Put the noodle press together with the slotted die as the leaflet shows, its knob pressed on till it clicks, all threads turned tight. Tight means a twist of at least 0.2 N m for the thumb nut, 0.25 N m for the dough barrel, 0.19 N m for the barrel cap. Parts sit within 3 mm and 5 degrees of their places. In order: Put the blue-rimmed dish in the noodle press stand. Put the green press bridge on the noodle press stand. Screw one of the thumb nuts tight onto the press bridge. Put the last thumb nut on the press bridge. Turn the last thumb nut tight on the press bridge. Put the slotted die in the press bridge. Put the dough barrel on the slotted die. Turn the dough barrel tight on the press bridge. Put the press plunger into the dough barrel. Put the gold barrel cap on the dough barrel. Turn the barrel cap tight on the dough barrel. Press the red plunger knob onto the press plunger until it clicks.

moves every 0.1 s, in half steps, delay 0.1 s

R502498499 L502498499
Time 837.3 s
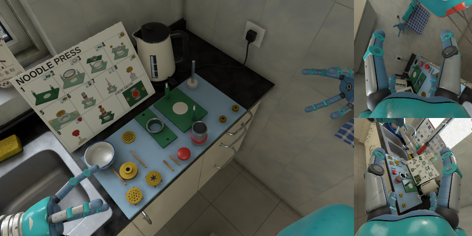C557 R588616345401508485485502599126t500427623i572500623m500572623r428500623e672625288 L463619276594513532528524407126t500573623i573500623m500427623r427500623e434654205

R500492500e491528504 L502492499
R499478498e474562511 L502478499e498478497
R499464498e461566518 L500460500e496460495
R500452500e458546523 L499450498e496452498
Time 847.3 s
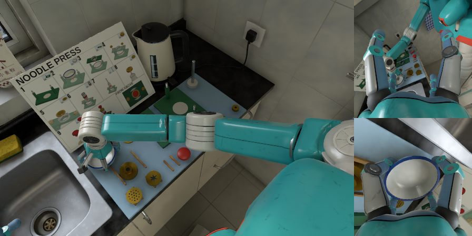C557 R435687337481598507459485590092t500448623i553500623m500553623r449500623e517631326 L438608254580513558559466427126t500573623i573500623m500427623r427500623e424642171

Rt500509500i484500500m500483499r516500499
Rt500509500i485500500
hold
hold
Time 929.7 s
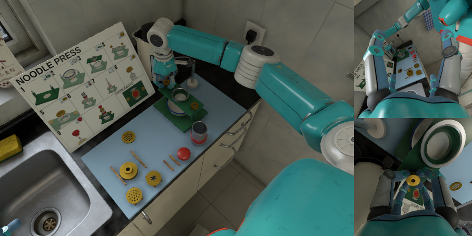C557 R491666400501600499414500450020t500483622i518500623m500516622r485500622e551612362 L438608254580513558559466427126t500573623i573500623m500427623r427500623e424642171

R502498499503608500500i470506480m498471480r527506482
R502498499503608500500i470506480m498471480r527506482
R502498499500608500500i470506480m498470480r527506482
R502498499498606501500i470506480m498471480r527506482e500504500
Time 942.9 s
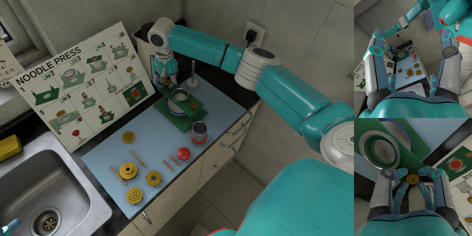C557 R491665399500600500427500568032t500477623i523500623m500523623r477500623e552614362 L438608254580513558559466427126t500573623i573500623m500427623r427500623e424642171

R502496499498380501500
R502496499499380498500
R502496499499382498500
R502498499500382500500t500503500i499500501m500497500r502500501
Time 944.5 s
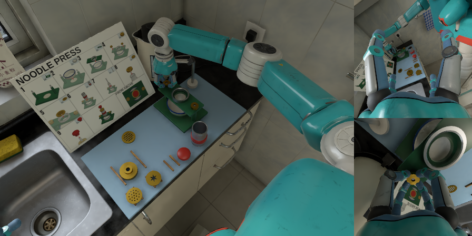C557 R491666400500600500419500442020t500484623i517500622m500517623r484500623e553611363 L438608254580513558559466427126t500573623i573500623m500427623r427500623e424642171

R502496499500620500500
R502496499500618500500
R500496497501618502500
R500496497501620502500
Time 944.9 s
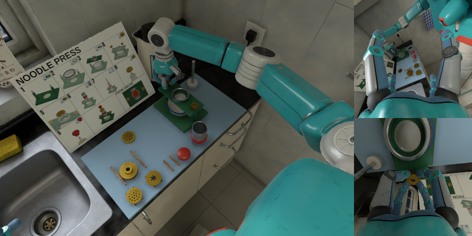C557 R491666400500600500403500526020t500484623i517500622m500517623r484500623e552613362 L438608254580513558559466427126t500573623i573500623m500427623r427500623e424642171

R500496497501620502500e499504498
R500494497500618500500
R500494497500618500500
R500496497501618502500
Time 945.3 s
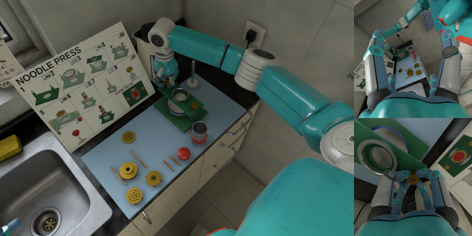C557 R491666400500600500450500587020t500484623i517500622m500517623r483500623e552615362 L438608254580513558559466427126t500573623i573500623m500427623r427500623e424642171

R500494497501618502500
R500494497501618502500
R500494497500618500500
R500494497500620500500e495506496
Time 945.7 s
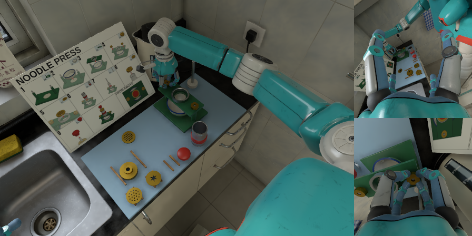C557 R491666399500600500546500589020t500484623i517500622m500517623r483500623e551618360 L438608254580513558559466427126t500573623i573500623m500427623r427500623e424642171

R500494497501620502500t500518489i474500484m500473483r526500483
R500494497503612500500t500508497i488500495m500488495r512500495
R500494497500596500500t500499500i501500500m500501500r499500500
R502494499500532500500t500498500i502500500m500502500r498500500
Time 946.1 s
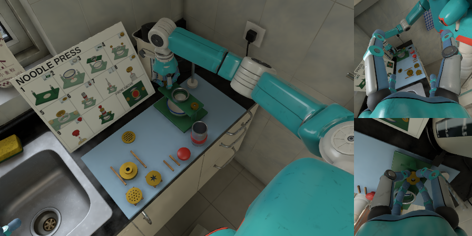C557 R491666399500600500598500522020t500483623i517500623m500517623r483500623e550620359 L438608254580513558559466427126t500573623i573500623m500427623r427500623e424642171

R502496499500454500500t500497499i502500499m500502499r497500499
R502496499500406500500t500496499i503500499m500503499r497500499
R502498499500390500500t500497500r497500500
R502498499500384500500m500502500
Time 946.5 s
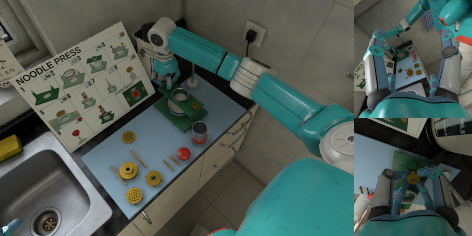C557 R491666399500600500592500538027t500480622i520500623m500520623r480500622e550620359 L438608254580513558559466427126t500573623i573500623m500427623r427500623e424642171

R502496499500382500500r498500500e507482510
R502496499502382499500t500499500m500501500r498500500
R502496499500382500500i501500500
R502498499499380498500i501500501
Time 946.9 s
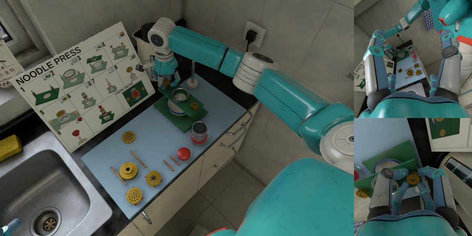C557 R491666399500600500540500592031t500478623i522500622m500522623r478500623e552617361 L438608254580513558559466427126t500573623i573500623m500427623r427500623e424642171

R502498499499380498500
R502498499500382500500
R502496499500382500500
R502496499499382498500
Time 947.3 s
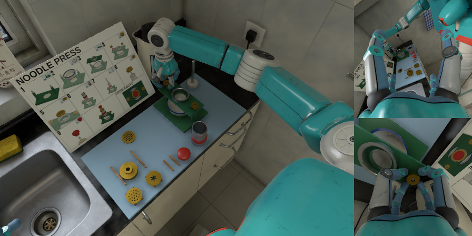C557 R491666399500600500444500583032t500477623i523500623m500523623r477500623e552615362 L438608254580513558559466427126t500573623i573500623m500427623r427500623e424642171

R502496499499382498500
R502498499500382500500
R500496500500380500500
R500496500500380500500
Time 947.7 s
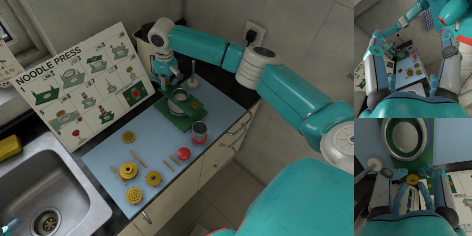C557 R491666399500600500400500508032t500477623i523500623m500523623r477500623e553613362 L438608254580513558559466427126t500573623i573500623m500427623r427500623e424642171

R502496499499382498500t500501501i497500500m500499501r502500501
R503498498499388498500t500504501i495500500m500496501r504500501e504486505
R502498499500400500500i495500500m500496500r504500500
R502496499500436500500t500506500i494500500m500494500r506500500
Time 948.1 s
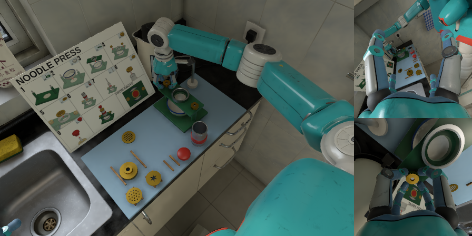C557 R491666399500600500430500429030t500478623i521500623m500522623r478500624e553611363 L438608254580513558559466427126t500573623i573500623m500427623r427500623e424642171

R502496499500474500500t500501500i494500500m500494500r506500500
Rt500501499i494500500m500495500r501500500
Rt500506497i494500497m500495497r506500497
R502498499500504500500t500515493i482500490m500484491r518500490
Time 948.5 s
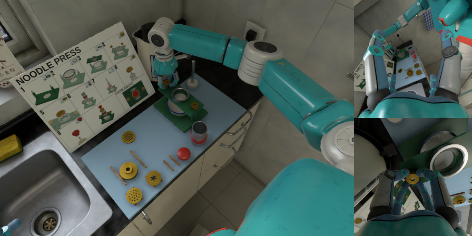C557 R491665399500600500454500411024t500481624i518500624m500518624r481500624e553610363 L438608254580513558559466427126t500573623i573500623m500427623r427500623e424642171

R500498500500534500500t500519491i476500485m500477486r525500486
R500496500500572500500r524500486
R502496499501598502500t500517491i476500485m500477486
R500496500501612502500t500517491r524500486
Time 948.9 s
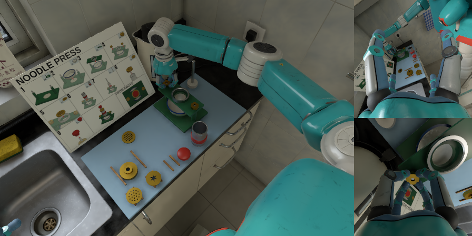C557 R491666399500600500432500427020t500483623i516500623m500517623r483500623e553611363 L438608254580513558559466427126t500573623i573500623m500427623r427500623e424642171

R500496500501618502500t500518490m500476485r525500485
R500496500501620502500t500519489i474500483m500475484r526500484
R500496500500618500500t500520488i472500481m500473482r528500482
R502496499500618500500t500521488i471500480m500472481r529500481e496502498
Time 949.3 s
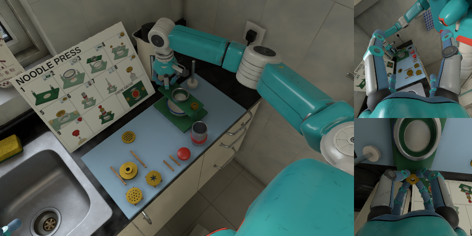C557 R491666399500600500400499504020t500483623i516500623m500516623r483500623e553613362 L438608254580513558559466427126t500573623i573500623m500427623r427500623e424642171

R502496499501618502500t500522487r530500480
R502496499501620502500i470500479m500471480
R502496499500620500500r530500479
R502496499500618500500
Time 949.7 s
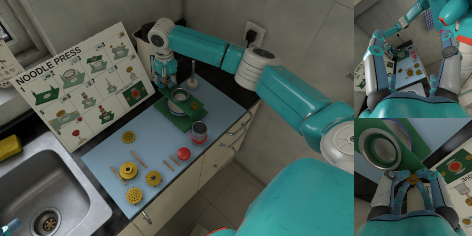C557 R491666400500600500441500580020t500483623i516500623m500516623r483500623e552614362 L438608254580513558559466427126t500573623i573500623m500427623r427500623e424642171

R502496499501620502500
R502494499501618502500e502508499
R502494499500618500500
R502494499502620499500
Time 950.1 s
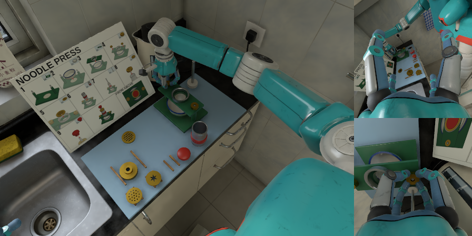C557 R491666400499600500525500597020t500483623i516500623m500516623r483500623e551617361 L438608254580513558559466427126t500573623i573500623m500427623r427500623e424642171

R502494499503618500500
R503494498501618502500t500519490i474500483m500474484r527500484
R502494499501612502500t500508496i488500494m500488494r512500494
R500494497500598500500t500499500i501500500m500501500r499500500e496504495
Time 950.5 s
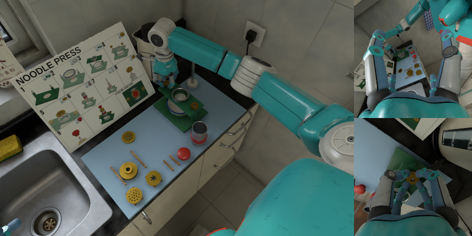C557 R491666400500600500586500551020t500483623i516500623m500516623r483500623e550620360 L438608254580513558559466427126t500573623i573500623m500427623r427500623e424642171

R500496497500532500500t500498500i502500500m500502500r498500500
R500496497500454500500t500497500i502500500m500503500r497500500
R500496497500406500500t500496500i503500500m500503500r497500500
R502496499500388500500i505500500m500504500r496500500
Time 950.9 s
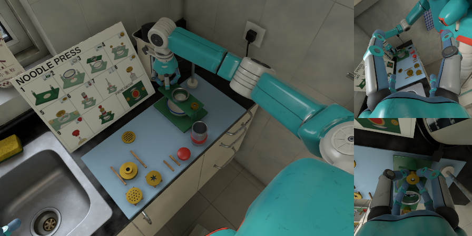C557 R491666400500600500599500510025t500481623i519500624m500519623r480500623e550620359 L438608254580513558559466427126t500573623i573500623m500427623r427500623e424642171

R502498499500382500500i504500499r498500500
R502498499500382500500
R502496499500382500500i501500500r499500500
R502496499500382500500
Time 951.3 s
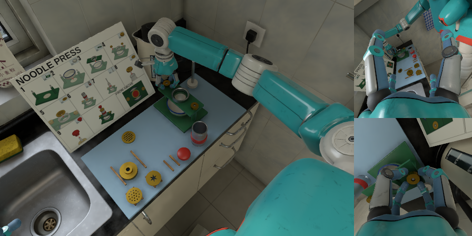C557 R491666399500600500550500587032t500477623i523500623m500523623r477500623e551618360 L438608254580513558559466427126t500573623i573500623m500427623r427500623e424642171

R502498499499382498500
R502498499499380498500e504484505
R502496499500382500500
R502496499500382500500
